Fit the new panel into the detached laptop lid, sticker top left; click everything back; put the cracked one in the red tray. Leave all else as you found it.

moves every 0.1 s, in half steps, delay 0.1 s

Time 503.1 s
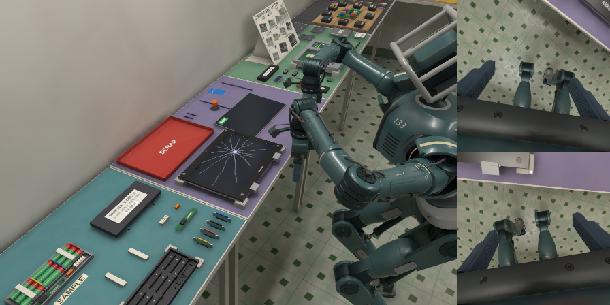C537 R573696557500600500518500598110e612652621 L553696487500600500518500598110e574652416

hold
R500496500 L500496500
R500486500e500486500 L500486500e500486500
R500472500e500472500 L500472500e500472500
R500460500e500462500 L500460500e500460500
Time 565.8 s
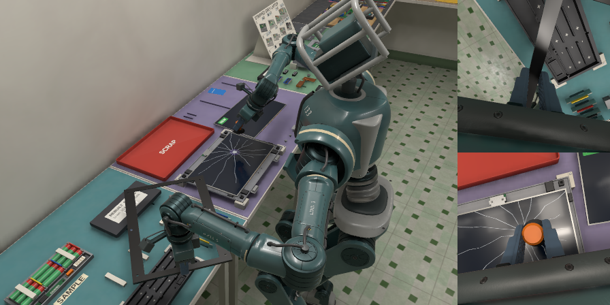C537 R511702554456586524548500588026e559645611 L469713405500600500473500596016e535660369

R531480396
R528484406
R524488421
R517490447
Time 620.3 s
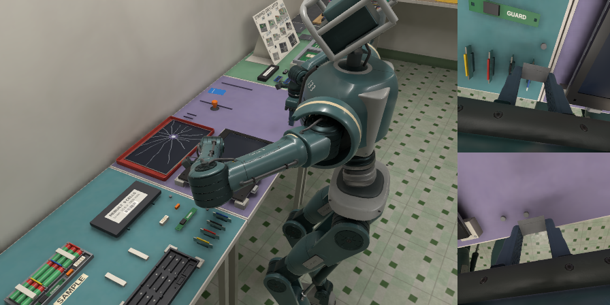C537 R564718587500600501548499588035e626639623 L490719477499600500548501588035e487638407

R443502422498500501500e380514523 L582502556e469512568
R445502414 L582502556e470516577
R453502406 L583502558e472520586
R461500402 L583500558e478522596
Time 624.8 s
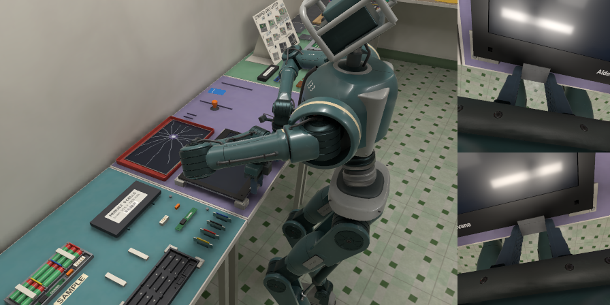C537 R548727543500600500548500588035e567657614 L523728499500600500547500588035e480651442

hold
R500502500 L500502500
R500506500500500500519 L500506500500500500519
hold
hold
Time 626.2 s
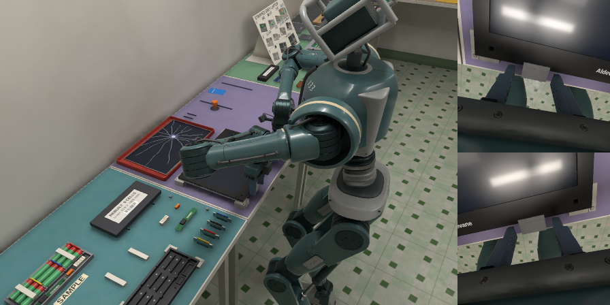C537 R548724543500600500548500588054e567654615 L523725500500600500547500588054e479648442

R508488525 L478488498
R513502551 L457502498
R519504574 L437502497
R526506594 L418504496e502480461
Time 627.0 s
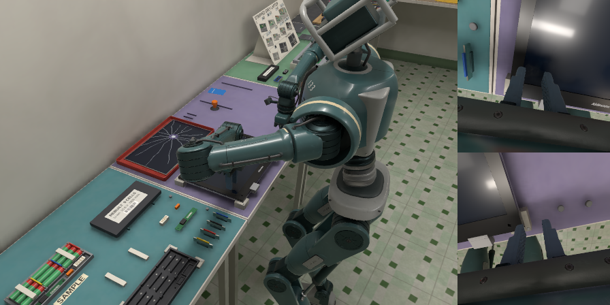C537 R557723572500600499548501588026e608643626 L496723498501600500547500588026e480642429

R548504575 L400504495e502492486
R535504555 L400504495
R522502533 L398504495
R510502515 L398506495
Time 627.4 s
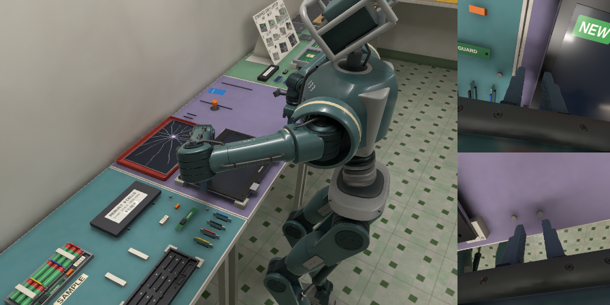C537 R566723586500600500548500588026e626640623 L474724497501600500547500588026e480642428

L400506495
L410504496501500502500
L426504496
L449502498e498500516
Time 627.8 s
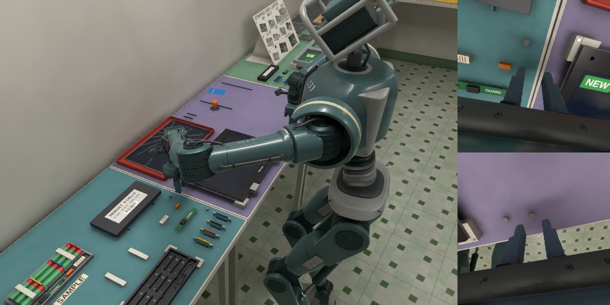C537 R567724587500600500548500588026e626640622 L454725496501600500547500588026e480644431

L469500498e496496515
L485500500
hold
L500500500
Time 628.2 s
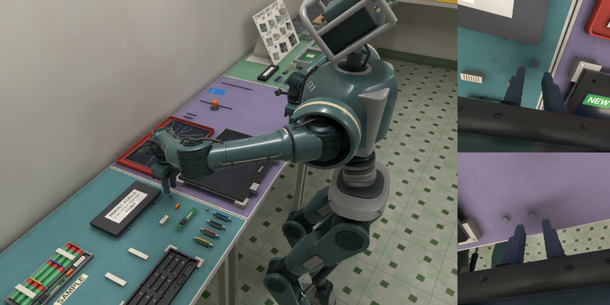C537 R567724587500600500548500588026e626640622 L448725495500600500547500588026e479643433

hold
R500502500 L500502500
R496512501 L498510501
R491524502 L497522503
R489534503499500502500 L495532505
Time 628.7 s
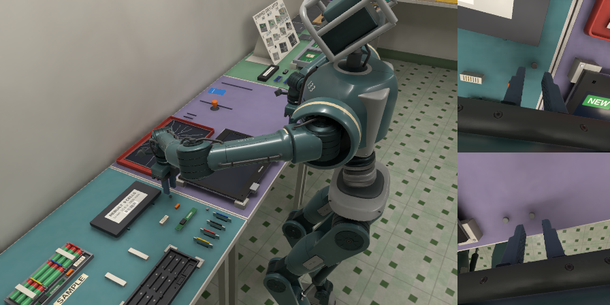C537 R566725587500600500548500588026e624641623 L448726496500600500547500588026e479644434

R488536505 L493536504499500502500
R493530502 L496528501
R498518501 L499516502
R500508500 L500506500
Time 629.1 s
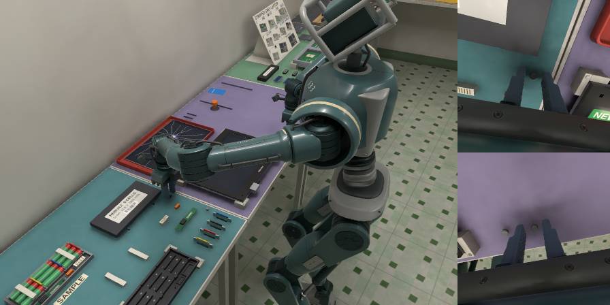C537 R564732587499600500548500588026e621642624 L447733496499600500547500588026e479648436

R500502500
hold
R500500500500500500474 L500500500500500500474
hold
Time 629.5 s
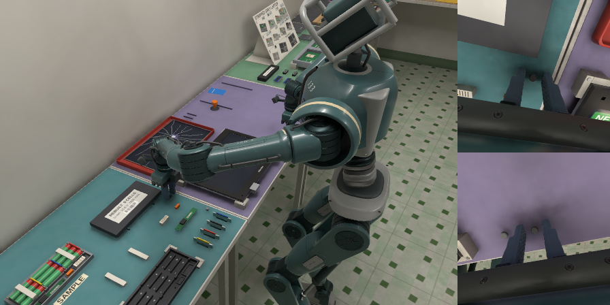C537 R564733588499600500548500588026e620642624 L447733496499600500547500588026e480648436

hold
hold
hold
hold
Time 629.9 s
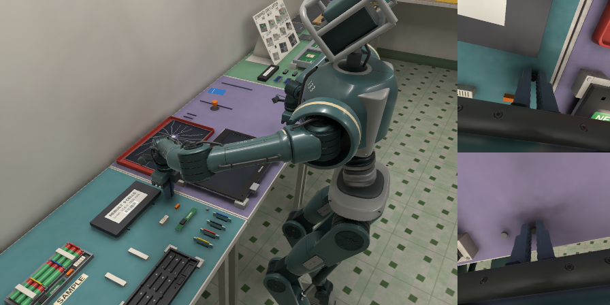C537 R564733587499600500548500588009e620642624 L447733496499600500547500588009e480648436

hold
hold
R500488500 L500488500
R500476500 L502474501
R492458500 L504456509
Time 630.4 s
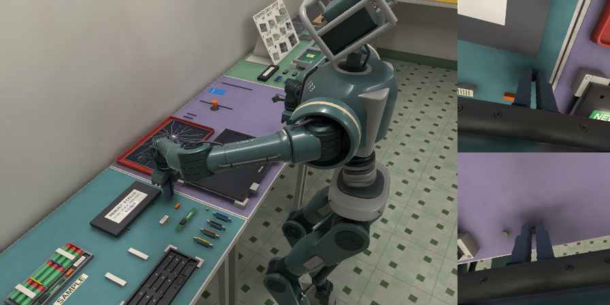C537 R564730587499600500548500588009e622642624 L447731496499600500547500588009e479647435

R477448500 L511446522
R457450498e469488508 L521452545
R436464499 L530468564
R413480501 L535486576e496492559
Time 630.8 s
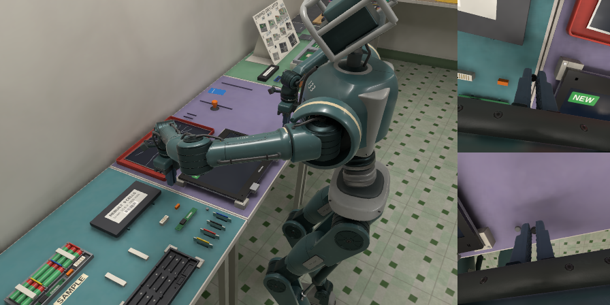C537 R558721587499600501548500588009e620640624 L450722503499600500547500588009e479643437

R399494499 L536498574501500498500e500498560
R390500499 L528500557
R388502498498500501500 L517502536
R390502499 L508502515500500500500
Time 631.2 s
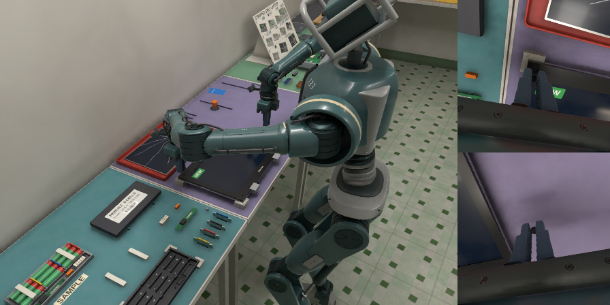C537 R536720587500600500548500588009e599639626 L457721517500600500547500588009e479642448

R392500499 L503500505
R395500498
R397500498
R404500501
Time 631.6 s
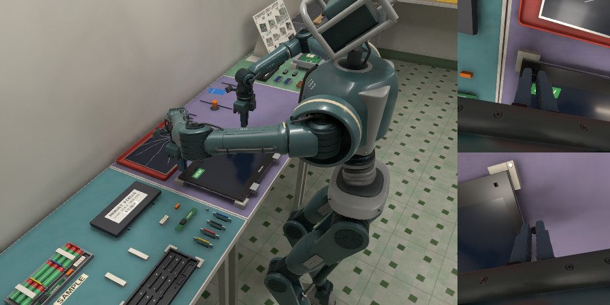C537 R511720587500600500548500588009e574642620 L457721518500600500547500588009e479643450

R417500500
R442500499
R465500499
R485500502
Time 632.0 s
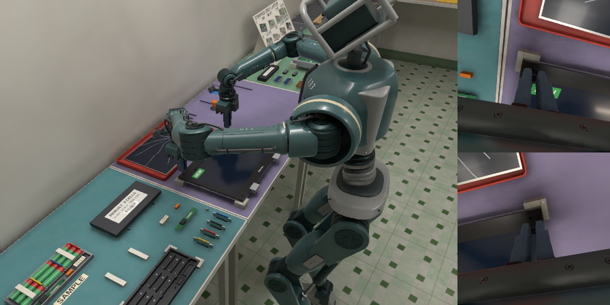C537 R497720587500600500548500588009e564643615 L457721518500600500547500588009e479643450

R496500501
hold
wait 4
R498510501 L500510500
R498520501 L498520499
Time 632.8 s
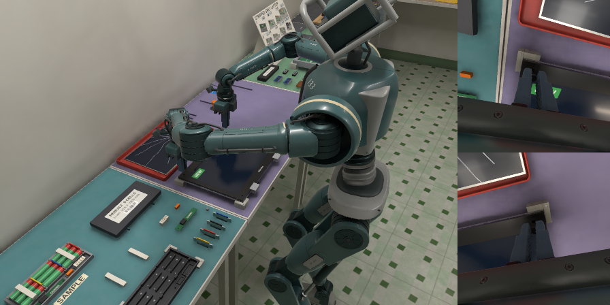C537 R497720587499600500548500588009e563644615 L457721518500600500547500588009e479643450

R498526501 L498524501
R496524499 L498520501
R498518499 L500516500
R500512500 L500512500
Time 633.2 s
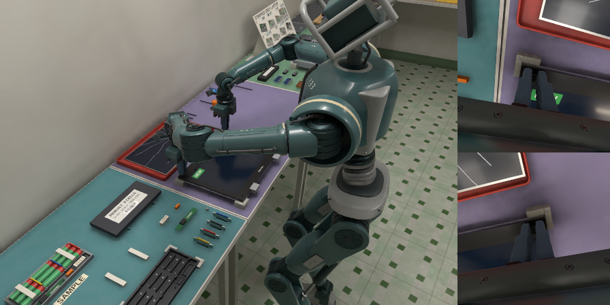C537 R496724587500600500548500588009e562646614 L457725518500600500547500588009e479646451

R500514500 L500508500
hold
hold
R500502500
R502490501
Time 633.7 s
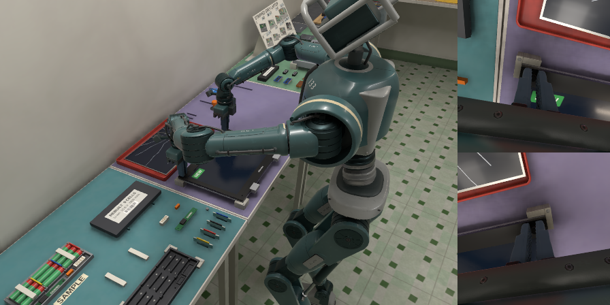C537 R496724587499600500548500588009e562646614 L457726518500600500547500588009e479646451

R502478499
R502472499
R502482501
hold
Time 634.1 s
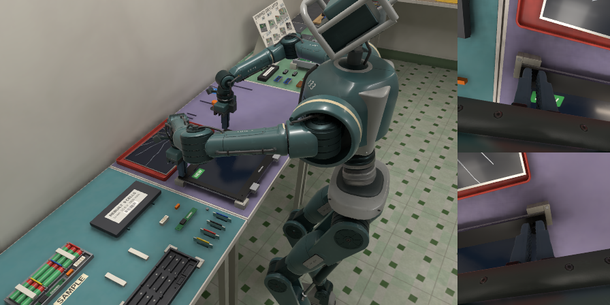C537 R496720587499600500548500588009e564644615 L457726518500600500547500588009e479646451

R500498500501500498500
hold
hold
hold
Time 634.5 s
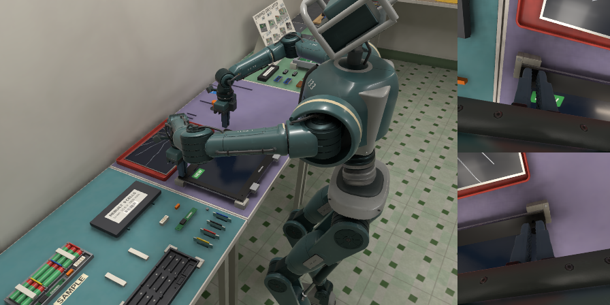C537 R497720587500600500548500588009e563644615 L457726518500600500547500588009e479646451

hold
R498512499
R496522499
R496526499
R496522499
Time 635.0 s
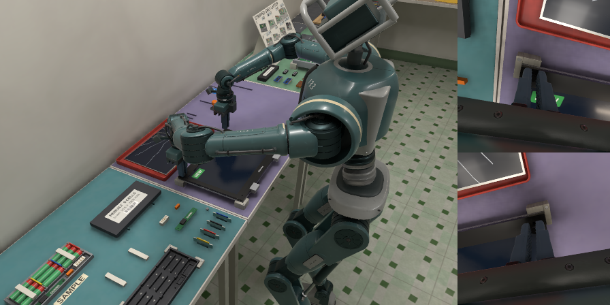C537 R496723587500600500548500588009e562645614 L457726518500600500547500588009e479646451

R498518499
R499514502
hold
hold
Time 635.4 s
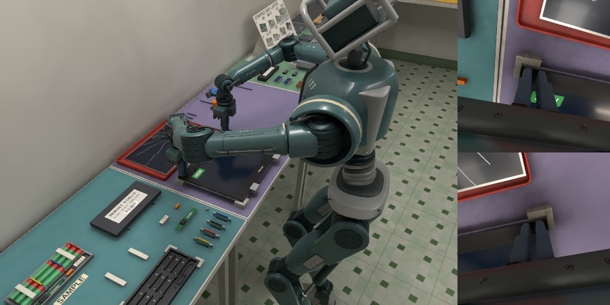C537 R496725587500600500548500588009e562647613 L457726518500600500547500588009e479646451

R500518500 L500518500
R500530500 L500530500
R500530500 L500534500
L500532500
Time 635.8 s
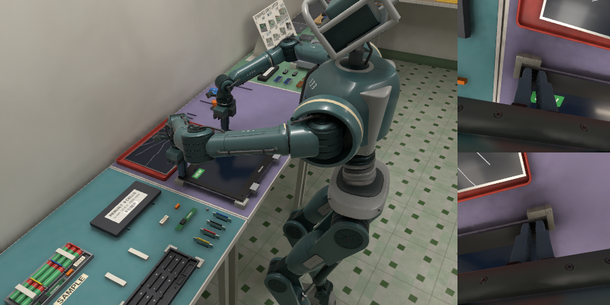C537 R496726587499600501548500588009e562647613 L457726518499600500547500588009e480646452

R500514500 L500516500
R500500500 L500500500
R500496500 L500496500
hold
